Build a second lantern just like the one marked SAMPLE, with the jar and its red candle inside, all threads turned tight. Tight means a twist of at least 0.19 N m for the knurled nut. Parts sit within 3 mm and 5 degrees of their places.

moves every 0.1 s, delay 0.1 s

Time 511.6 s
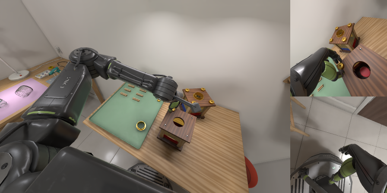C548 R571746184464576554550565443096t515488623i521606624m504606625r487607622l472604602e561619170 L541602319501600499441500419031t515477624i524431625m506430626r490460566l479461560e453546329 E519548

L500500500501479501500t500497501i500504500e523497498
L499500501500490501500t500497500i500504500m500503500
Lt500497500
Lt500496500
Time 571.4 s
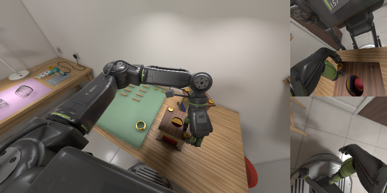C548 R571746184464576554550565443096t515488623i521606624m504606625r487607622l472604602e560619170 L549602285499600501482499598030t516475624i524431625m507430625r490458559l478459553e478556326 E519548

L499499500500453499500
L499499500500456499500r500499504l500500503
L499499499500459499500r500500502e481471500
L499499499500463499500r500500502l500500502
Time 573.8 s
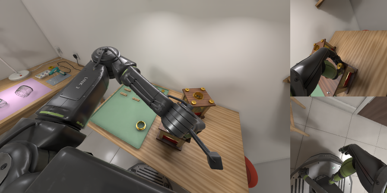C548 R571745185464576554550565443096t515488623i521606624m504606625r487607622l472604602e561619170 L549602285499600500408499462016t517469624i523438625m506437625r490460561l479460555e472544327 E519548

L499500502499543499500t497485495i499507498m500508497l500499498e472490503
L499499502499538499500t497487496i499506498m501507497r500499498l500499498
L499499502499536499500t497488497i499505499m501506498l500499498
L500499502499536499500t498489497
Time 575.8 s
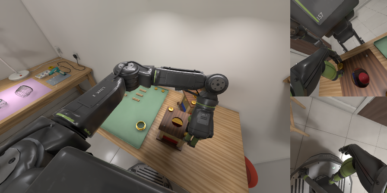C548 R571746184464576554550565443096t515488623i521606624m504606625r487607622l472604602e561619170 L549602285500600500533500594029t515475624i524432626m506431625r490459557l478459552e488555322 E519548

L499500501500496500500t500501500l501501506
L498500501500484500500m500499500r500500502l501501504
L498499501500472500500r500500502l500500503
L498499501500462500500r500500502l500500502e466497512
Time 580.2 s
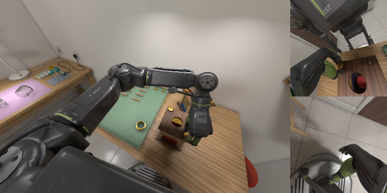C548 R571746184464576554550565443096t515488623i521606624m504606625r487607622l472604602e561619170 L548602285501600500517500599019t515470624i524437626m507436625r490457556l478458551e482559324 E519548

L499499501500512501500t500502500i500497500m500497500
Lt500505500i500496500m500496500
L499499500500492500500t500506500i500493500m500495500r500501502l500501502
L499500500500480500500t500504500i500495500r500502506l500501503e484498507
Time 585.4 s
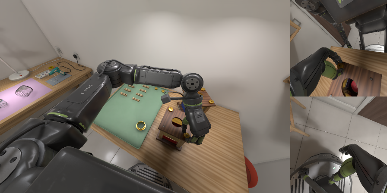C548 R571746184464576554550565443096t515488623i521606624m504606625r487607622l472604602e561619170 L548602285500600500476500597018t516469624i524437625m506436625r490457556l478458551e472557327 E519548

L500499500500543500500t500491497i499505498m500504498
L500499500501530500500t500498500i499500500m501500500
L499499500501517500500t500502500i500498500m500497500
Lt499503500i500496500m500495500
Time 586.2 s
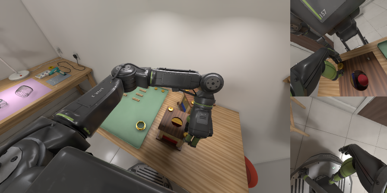C548 R571746184464576554550565443096t515488623i521606624m504606625r487607622l472604602e561619170 L548602285500600500517500599028t516474624i524432625m506431625r490457556l478458551e486558323 E519548

L498499500500454500500t499501500r500503505l501502506e460495513
L498499500500453500500r500501506l500501504
L499499500500452499500
L499499500500453499500t500501500r500499504l500500502e468477505
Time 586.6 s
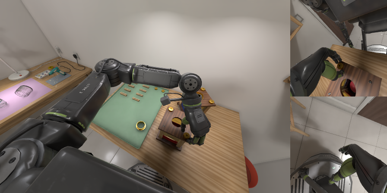C548 R571745184464576554550565443096t515488623i521606624m504606625r487607622l472604602e561619169 L548602285499600501452499588030t515475624i524431625m506430625r490460562l478460556e470555328 E519548

L499499499500455499500r500500502e477463501
L499499499500460499500r500500502
L499499500499466500500l500500502
L499499500499466500500r500501501e498491499
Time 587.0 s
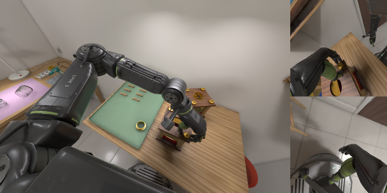C548 R571746184464576554550565443096t515488623i521606624m504606625r487607622l472604602e561619170 L548602285500600500409500542031t515476624i524431625m506430625r490459565l478460558e460543329 E519548

L500500499500464500500e504518502
L500499500500462500500l501501501e512526502
L500499501500458500500
L501499501501454500500
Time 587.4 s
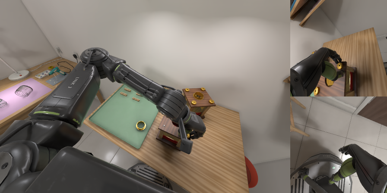C548 R571745184464576554550565443096t515488623i521606624m504606625r487607622l472604602e561619169 L548602285500600499401500488031t515476624i524431625m506430625r490460566l479461560e462546329 E519548

L501499500501452500500
L501499500501452501500t500497500i500503500m500503500e549493487
L500500501501463501500t500496500i500504500m500504500e540489486
L499500501501477501500i500504500m500504500
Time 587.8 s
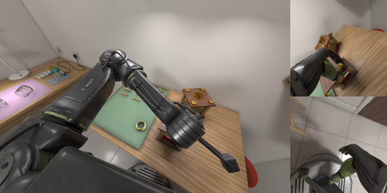C548 R571746184464576554550565443096t515488623i521606624m504606625r487607622l472604602e561619170 L549602285501600500431500428028t515475624i524432625m506432625r490460566l479461560e479546325 E519548

L498500501500489501500t500497500i500504500m500504500
L498499501500496500500t500497500i500503500m500504500
Lt500499500i500500501m500500501
L499500500500501500500t501488497i499505499m500505498r500499499l500500499
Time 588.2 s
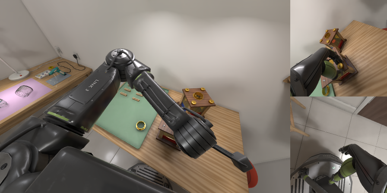C548 R571746184464576554550565443096t515488623i521606624m504606625r487607622l472604602e561619170 L548602285501600500443500418021t515472624i524436625m506436625r490460566l479461560e485545323 E519548

L499500500500510501500t503473490i498513495m500512494r500500497l500500497
L499500501500522500500t504468486i497516494m499516492l501500497
L499499501500534500500t503473489i498513495m499514494r500500497
L499499501500543500500t502473489i498513495m499514494r500500497l501499497e458499512
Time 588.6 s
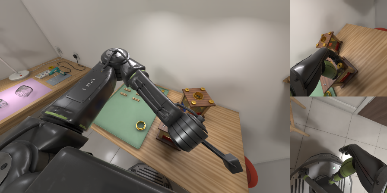C548 R571746184464576554550565443096t515488623i521606624m504606625r487607622l472604602e561619170 L548602285500600500425500433016t516468623i523438625m506437624r490460563l479461557e480545325 E519548

L499499501499546500500t501476491i499513496m500513495r500500497
L499499501499546499500t500478492i499512496m501511496r500500497l500500498
L499499501499543499500t499482493i498510497m501510496r500500497l500500498e473491502
L499499501499539499500t499484495i498508498m501508497l500500498
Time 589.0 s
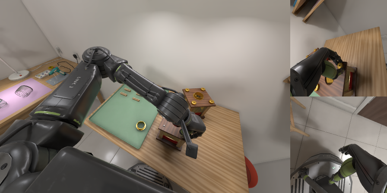C548 R571746184464576554550565443096t515488623i521606624m504606625r487607622l472604602e561619169 L548602285499600500400499495016t516468624i524438625m506437625r490460560l479461554e464545328 E519548

L499499500500536499500t499487496i498506498m500507497r500499498l500499498
L499499501500535499500t499488496
L499499501499536500500t499489497m500506498r499499499l500499499e504526502
L499499501500538500500t499487496m500507497r499499499l500499499
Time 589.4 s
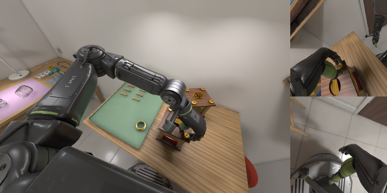C548 R571745184464576554550565443096t515488623i521606624m504606625r487607622l472604602e561619170 L548602285500600500412500547017t516469624i523437625m506437625r491459558l479460552e460544329 E519548

L499499501500543500500t499484495i499508498m500509497
L500499501500546500500r500499499l500499499
L500499501500548499500t500484495r500499499
L499499500500549499500r500498499
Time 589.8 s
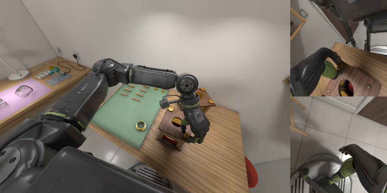C548 R571745184464576554550565443096t515488623i521606624m504606625r487607622l472604602e561619169 L548602285499600500459500591017t515469624i524437625m507437625r490458556l478458551e468556328 E519548

L500499500500548500500t499486496i499507498m499508497
L500499500500543500500t500491498i499504499m500505498e540496486
L499499500500530500500t500498500i500501500m500501500r500501500e526487490
L499499500501517500500t500501500i500498500m501498500e515485494
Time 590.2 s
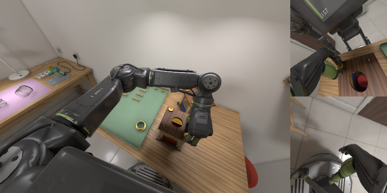C548 R571746184464576554550565443096t515488623i521606624m504606625r487607622l472604602e561619169 L548602285500600499524501597018t516470624i524437625m506437625r490457556l478458551e484559323 E519548

Lt499503500i500496500m500495500
Lt498505500i500494500m500494500r500501502l500501501
Lt498505500m500495500
Lt499503500r500501506l501502505
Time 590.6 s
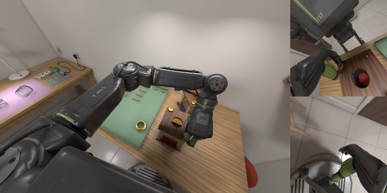C548 R571746184464576554550565443096t515488623i521606624m504606625r487607622l472604602e561619170 L548602285500600500533500595027t516474624i524432626m507432625r490459557l478459551e488555322 E519548

Lm500499500r500501504l501501503
Ll500501503
L499500501500496500500r500500502l501502503
L498500502500485500500r500500502
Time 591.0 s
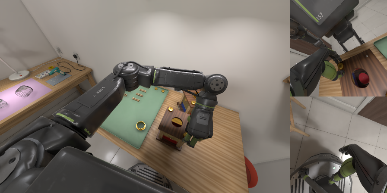C548 R571746184464576554550565443096t515488623i521606624m504606625r487607622l472604602e561619170 L548602285500600500532500595031t515476624i524430626m507430625r490460561l478460555e488555322 E519548

L497499502500472500500r500500502
L497499501500461500500r500500502l500500501e465496513
L498499501500454500500r500500502
L499499500500452500500r500500502l500499501
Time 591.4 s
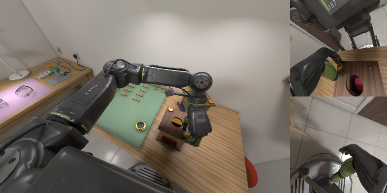C548 R571746184464576554550565443096t515488623i521606624m504606625r487607622l472604602e561619170 L548602286499600501486499599031t515476624i524430626m507430625r490460564l479462558e478555326 E519548

L499499499500453500500e465483506
L499499499500456499500l500499501
L499499499500459499500e479462499
L499499500500463500500
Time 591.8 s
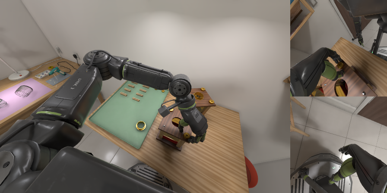C548 R571746184464576554550565443096t515488623i521606624m504606625r487607622l472604602e561619170 L548602285500600500426499567031t515476624i524430626m507430625r490460566l479461559e463548329 E519548

L499499500500467500500
L499500499499469500500e500478495
L499500499499467500500e502503500
L500499500500465500500e505526505
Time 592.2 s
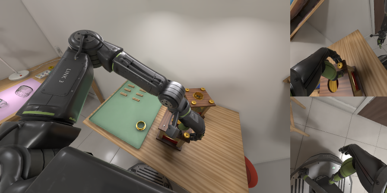C548 R571746184464576554550565443096t515488623i521606624m504606625r487607622l472604602e561619170 L548602285499600500403499523031t515476624i524430626m507430625r490460566l479461559e461533327 E519548

L501499501501463499500e512535505
L501499501501458500500
L501499501500453500500
L501499500500451500500
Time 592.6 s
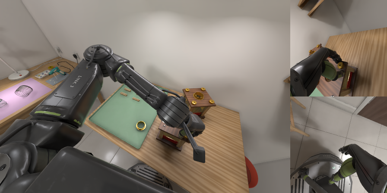C548 R571745184464576554550565443096t515488623i521606624m504606625r487607622l472604602e561619169 L548602285500600500406500465031t515476624i524430626m507430625r490460566l479461559e466543328 E519548

L500499500501456500500t500495500i500506500m500505500
L500499500501469501500
L499500501500482501500i500506500m500505500
L498500501500492501500t500498500i500502500m500501500
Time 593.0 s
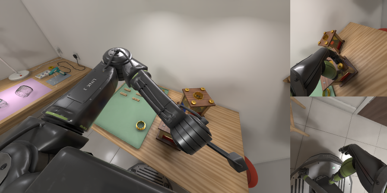C548 R571745185464576554550565443096t515488623i521606624m504606625r487607622l472604602e561619170 L548602285501600500439500421023t515472624i524435626m507434625r490460566l479461559e482544324 E519548

Lt501490497i499506498m500505498r500500499l500500499
Lt502481494i498510496m499509496r500500497l501500497
L499500501500503500500t501485496i498508497m499507497
L499499501500514500500t501485495i498509497r500500497e487496505
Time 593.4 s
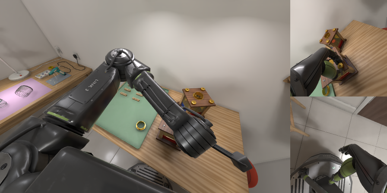C548 R571745184464576554550565443096t515488623i521606624m504606625r487607622l472604602e561619169 L548602285500600500442500419018t515470624i524437625m506437625r490460564l479461557e484544323 E519548

L499499501500527500500t502484495r500500497l501500498
L498499501500538500500m500506498l500500498
L498499501500544500500t501482494i499510497m500507497r500500497l500500498e457501511
L498499501499546499500t500480493i499512496m500508497r500500497l500500498
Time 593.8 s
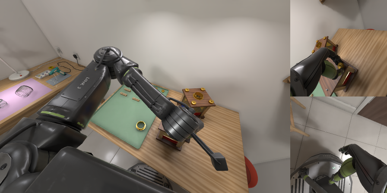C548 R571746184464576554550565443096t515488623i521606624m504606625r487607622l472604602e561619170 L548602285499600500412499452017t517469624i523437625m506437624r490460561l479461555e474544326 E519548

L498499501499546499500t499479493i498513496l500499498e466495504
L498499501499542499500t498480493r500499498l500499498e477490501
L499499501499537499500t498482494
L499499501499535500500t497484495i499513496m500507497r499499499l500499499
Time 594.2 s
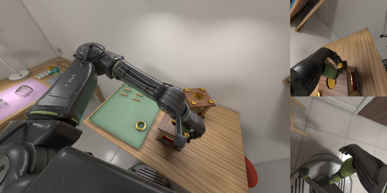C548 R571746184464576554550565443096t515488623i521606624m504606625r487607622l472604602e561619170 L548602285500600500401500515016t517468623i523436626m505437625r491459558l479460552e461542329 E519548

L499499501500536500500t497485495i499512496r499499499l500499499e501521502
L499499501500536499500t496487495m501506497e506533502
L499500501499540500500t496487496i498510497m501505498r500499499l500499499
L499499501499545500500t495488496r500499499
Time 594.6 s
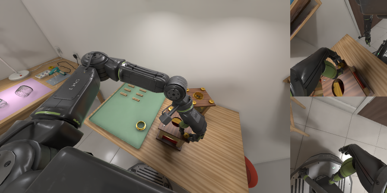C548 R571746184464576554550565443096t515488623i521606624m504606625r487607622l472604602e561619170 L548602285500600501423499564017t517469624i524436625m506438624r490459557l478459551e460549329 E519548

L499499501500547500500t495487496
L499499501500549499500i499511496r500499499
L499499501500549500500e541505489
L499500501500548500500t500490497i499512496m500501500
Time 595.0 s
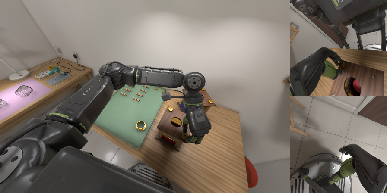C548 R571746184464576554550565443096t515488623i521606624m504606625r487607622l472604602e561619170 L548602285500600500484500599013t512466623i524435626m506441623r490457556l478458551e473559327 E519548

L499500501500538500500t502499500i499505499m500498501
L499500502500524500500t503507502i499497501m500497501e521492492
L498499502500512500500t502510502i500493501m500496500
Lt501510501i500493500m500494500
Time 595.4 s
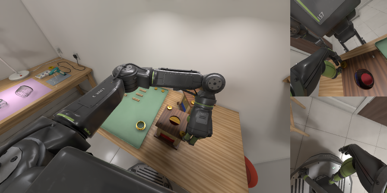C548 R571746185464576554550565443096t515488623i521606624m504606625r487607622l472604602e561619170 L548602286500600500531500595012t513465622i523435626m506440624r490457556l478458551e487558322 E519548

Lt500507501i500495500
Lt501505501m500495501r500501502l500501503
L500500500t501504501i500499500m500496501r500502506
Li500501500r500501505l501502506
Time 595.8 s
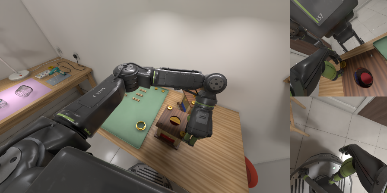C548 R571745184464576554550565443096t515488623i521606624m504606625r487607622l472604602e561619169 L548602286500600500533501594027t514474624i523429626m506434624r490458557l478459552e488557322 E519548

Lm500498501r500501503l500501504
L499500500500494500500t501501500r500502503l500500503
L499500500501485500500m500499501r500502503l500500502
L498499501501476500500r500501503e479497509
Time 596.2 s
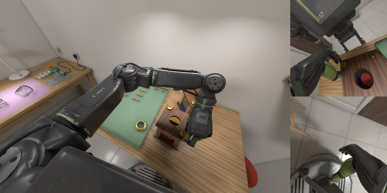C548 R571746184464576554550565443096t515488623i521606624m504606625r487607622l472604602e561619169 L548602286500600500527500596030t515475624i523430626m506431625r490460562l478460557e487557322 E519548

L498499500500470500500
L498499500499473500500r500499502l501500501
L499499500499480499500
L500499500500489499500
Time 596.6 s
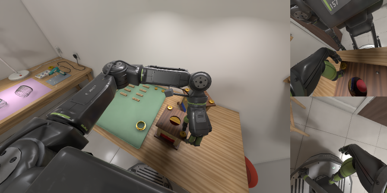C548 R571745184464576554550565443096t515488623i521606624m504606625r487607622l472604602e561619169 L548602285499600500488500599030t515476624i523430626m506430626r490460565l479460558e478557326 E519548

Ll500501501
hold
hold
hold
hold
